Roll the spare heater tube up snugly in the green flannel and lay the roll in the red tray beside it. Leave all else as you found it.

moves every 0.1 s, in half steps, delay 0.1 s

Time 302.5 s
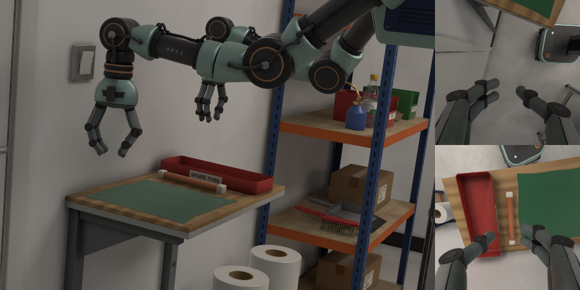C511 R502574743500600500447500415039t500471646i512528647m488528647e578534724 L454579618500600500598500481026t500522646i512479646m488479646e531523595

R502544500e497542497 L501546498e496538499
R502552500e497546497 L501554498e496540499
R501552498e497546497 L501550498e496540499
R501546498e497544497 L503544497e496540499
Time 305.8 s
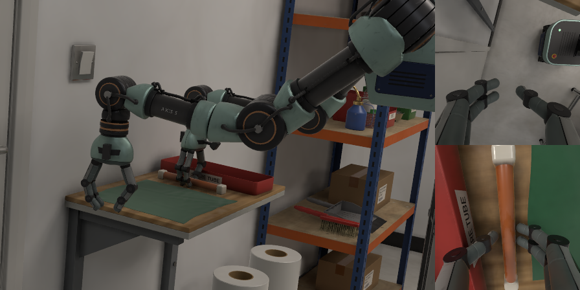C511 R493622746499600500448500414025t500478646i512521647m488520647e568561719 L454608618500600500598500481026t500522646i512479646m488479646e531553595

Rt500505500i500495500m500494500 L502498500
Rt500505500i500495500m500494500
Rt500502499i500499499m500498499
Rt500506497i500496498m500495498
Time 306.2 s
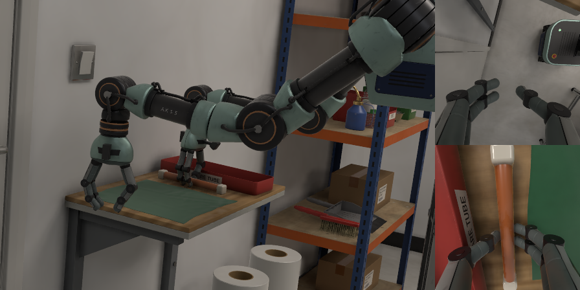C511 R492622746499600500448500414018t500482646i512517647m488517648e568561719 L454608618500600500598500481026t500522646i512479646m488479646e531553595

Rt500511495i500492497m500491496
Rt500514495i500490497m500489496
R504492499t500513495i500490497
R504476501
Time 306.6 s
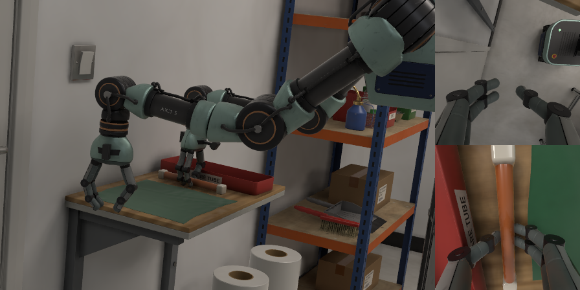C511 R492622746499600500448500414016t500483645i512517646m488516647e568561719 L454608618500600500598500481026t500522646i512479646m488479646e531553595

R502456500
R502442500
R503440497
R503448497
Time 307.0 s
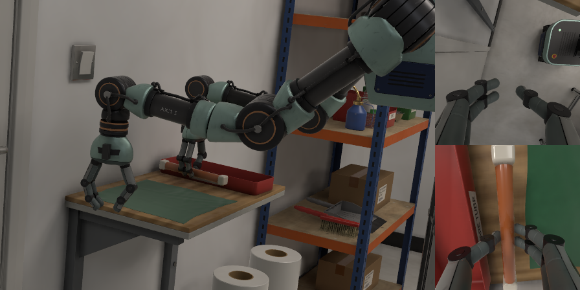C511 R493613746499600501448500414016t500483645i512516647m488516647e569561720 L454608618500600500598500481026t500522646i512479646m488479646e531553595

R501464498
hold
R502492500
hold
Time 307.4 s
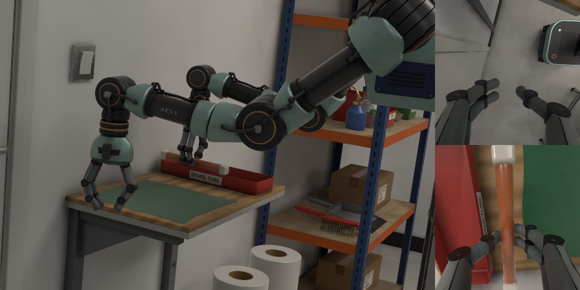C511 R493608746500600501448500414016t500483645i512516647m488516647e569560721 L454608618500600500598500481026t500522646i512479646m488479646e531553595

hold
hold
R498498482500516500500
R492498467500530500500
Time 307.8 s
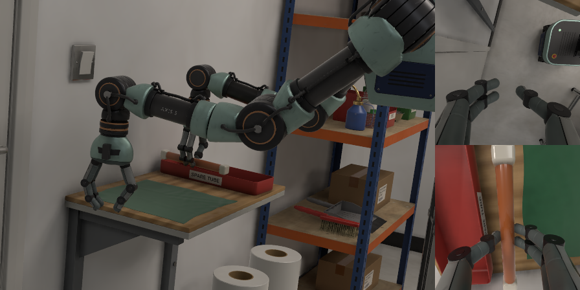C511 R493607746500600501448500415016t500483645i512516647m488516647e569560721 L454608618500600500598500481026t500522646i512479646m488479646e531553595

R490498457500538500500
R490496459500538500500
R490496459500538500500
R490496459500538500500
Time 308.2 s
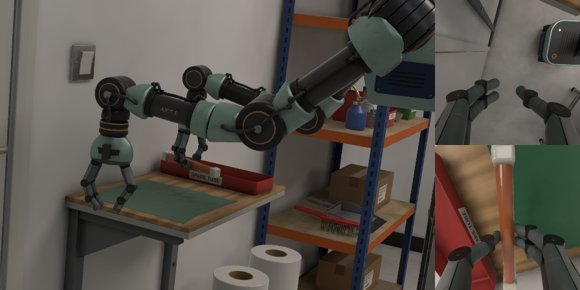C511 R490608738500600500427500432016t500483645i512516647m488516647e567561717 L454608618500600500598500481026t500522646i512479646m488479646e531553595

R490496459500538500500
R491496461500540500500
R489496460500540500500
R489498461500538500500
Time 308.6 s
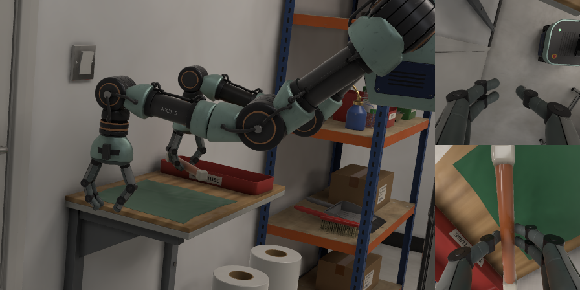C511 R488608730500600500411500455016t500483645i512516647m488516647e565562711 L454608618500600500598500481026t500522646i512479646m488479646e531553595

R491498461500538500500
R490496459500538500500
R490496459500538500500
R491496461498538500500
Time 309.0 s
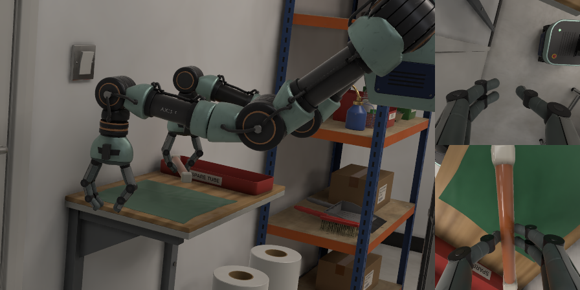C511 R485607722500600500402500481016t500483645i512516647m488516647e562562705 L454608618500600500598500481026t500522646i512479646m488479646e531553595

R491498461500538500500
R491498461500538500500
R490498459500538500500
R491496461500538502500
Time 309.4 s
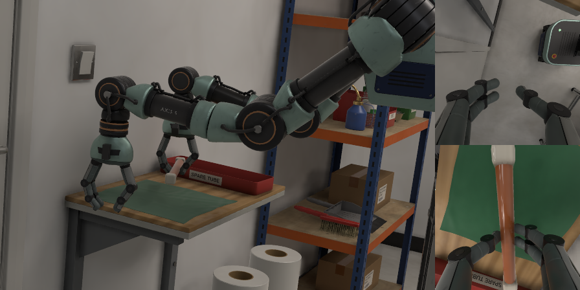C511 R483608714501600500400501509016t500483645i512516647m488516647e560562699 L454608618500600500598500481026t500522646i512479646m488479646e531553595

R491496461500538502500
R491496461500538500500
R491496461500538500500
R491496463500536500500
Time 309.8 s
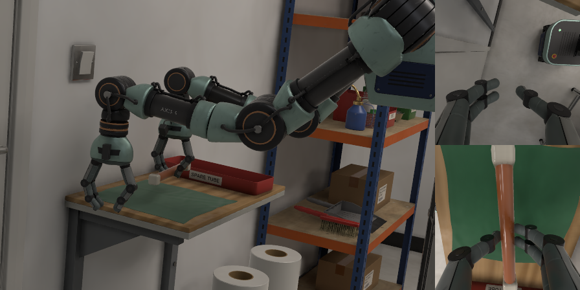C511 R481607706500600500406500535016t500483645i512516647m488516647e559562694 L454608618500600500598500481026t500522646i512479646m488479646e531553595

R497498476500524500500
hold
R502498500
hold
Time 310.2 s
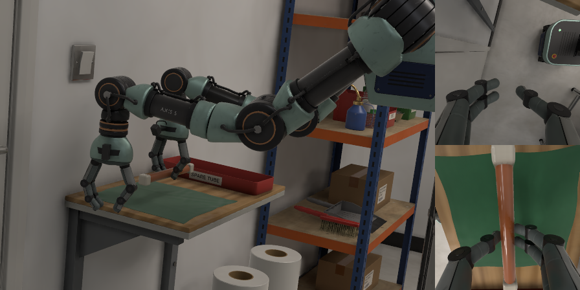C511 R479608702500600500412500548016t500483645i512516647m488516647e557561690 L454608618500600500598500481026t500522646i512479646m488479646e531553595

R504500499
R512512497
R520526497
R524536497500498502500
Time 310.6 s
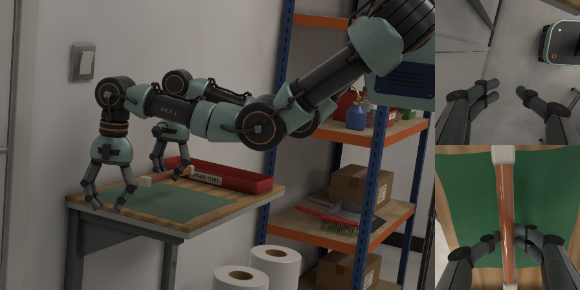C511 R481610702500600500412500548016t500483645i512516647m488516647e558562690 L454608618500600500598500481026t500522646i512479646m488479646e531553595

R522536497
R516534496
R508528498
R506528499
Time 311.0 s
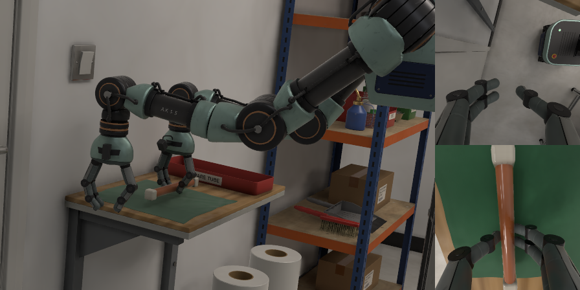C511 R484617702499600500412499547016t500483645i512516647m488516647e563565689 L454608618500600500598500481026t500522646i512479646m488479646e531553595

R504524499
R502514500
hold
hold
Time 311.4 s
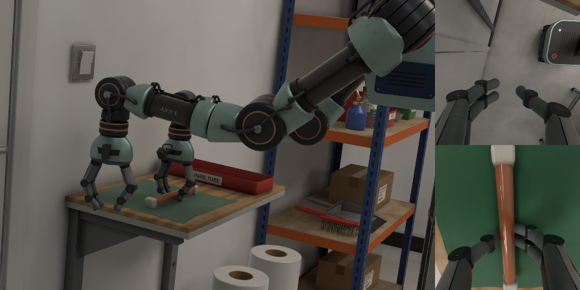C511 R484622702500600500412500547016t500483645i512516647m488516646e563565689 L454608618500600500598500481026t500522646i512479646m488479646e531553595

hold
R502498500t500511496i500492497m500491497
Rt500503498i500498498m500498498
Rt500494500i500505500m500505500
Rt500492500i500508500m500508500
Rt500491501i500508501m500508501
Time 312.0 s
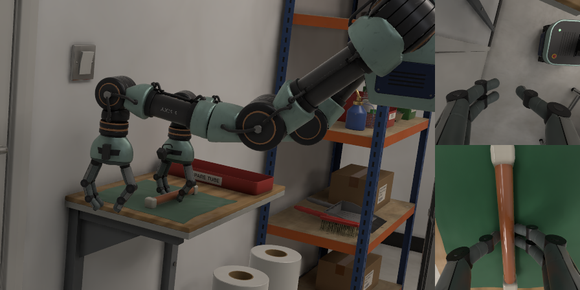C511 R484622702500600500412500547021t500481645i512519646m488518646e563565689 L454608618500600500598500481026t500522646i512479646m488479646e531553595

hold
Rt500498500i500502500m500502500
Rm500501500
R502484500
R502460500
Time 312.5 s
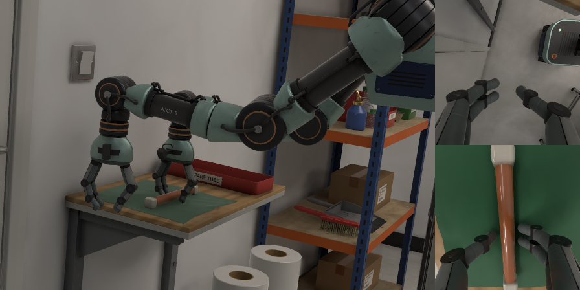C511 R484622702500600500412500547033t500474645i512524647m488524647e563565689 L454608618500600500598500481026t500522646i512479646m488479646e531553595

R495444495500496500500t500501500i500499500m500499500
R480444486500488500500t500507499i500495499m500495499
R463458474500480500500t500501500i500499500m500499500
R444474462500470500500t500505499i500495499m500495499
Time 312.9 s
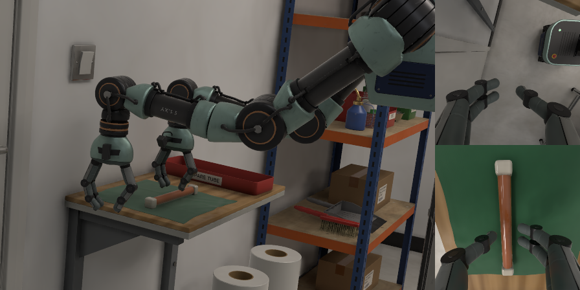C511 R482613701499600500410499544030t500476645i512523646m488523646e561564688 L454608618500600500598500481026t500522646i512479646m488479646e531553595

R439490459500466500500t500500501i500499501m500499501
R442494462500466500500t500504499i500498499m500497499
R461496472500476500500t500499501i500501501m500501501
Rm500501500
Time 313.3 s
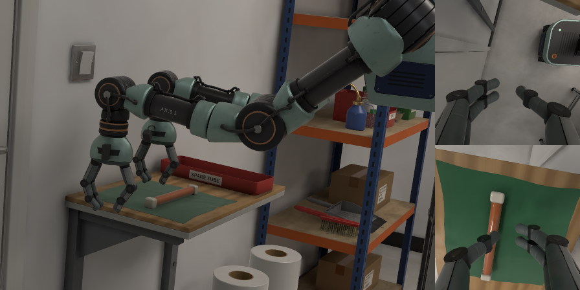C511 R470610693500600500403500523024t500479645i512521646m488520646e550555685 L454608618500600500598500481026t500522646i512479646m488479646e531553595

Ri500501501
R504496501
hold
B497500496
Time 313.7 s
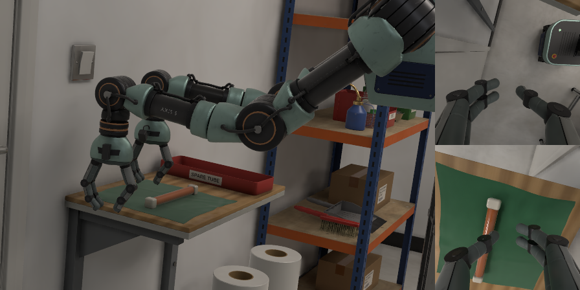C511 R468609691500600500402500518026t500478646i512521647m488521646e548552685 L454608618500600500598500481026t500522646i512479646m488479646e531553595

B488500483
B476500465
B465501449
B457502438
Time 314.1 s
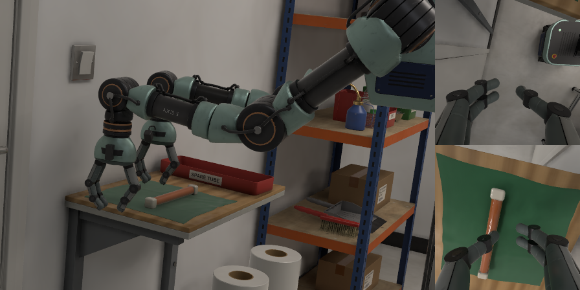C511 R474610697501600500403501523026t500478646i512521647m488521646e555553687 L457609624501600500597499477026t500522646i512479646m488479646e534553598

B454502434
B457502437
B462501444
B472501459
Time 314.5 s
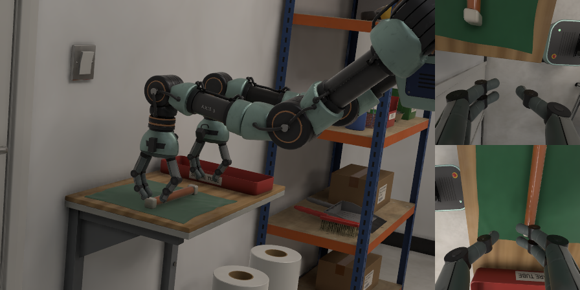C511 R509609716499600500408499540026t500478646i512521647m488521646e584553692 L479607647500600500591500460026t500522646i512479646m488479646e548553608

B485501477
hold
hold
hold
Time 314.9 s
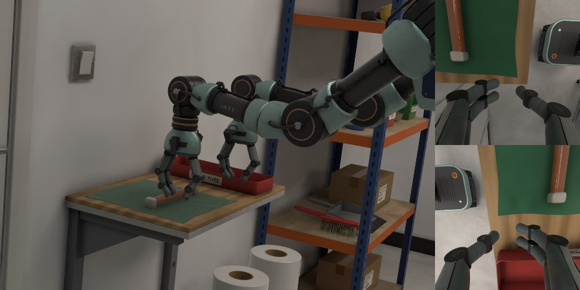C511 R524609722499600500412500547026t500478646i512521647m488521646e597552692 L488608656500600500588500452026t500522646i512479646m488479646e553552611

hold
hold
hold
hold
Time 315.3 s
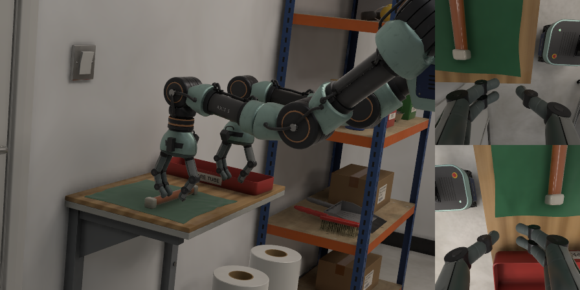C511 R522609722500600500412500547026t500478646i512521647m488521646e597552692 L487608656500600500588500452026t500522646i512479646m488479646e554553611

hold
hold
hold
R494508482 L510512513
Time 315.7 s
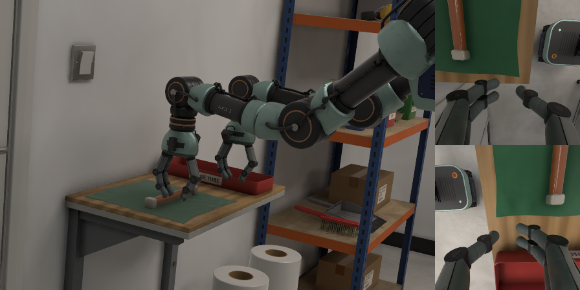C511 R522609722500600500412500547026t500478646i512521647m488521646e597552692 L487608656500600500588500452026t500522646i512479646m488479646e554553611

R484520465 L516526528
R474530453 L517536536
R474534453 L512538537
R481534465 L511538526
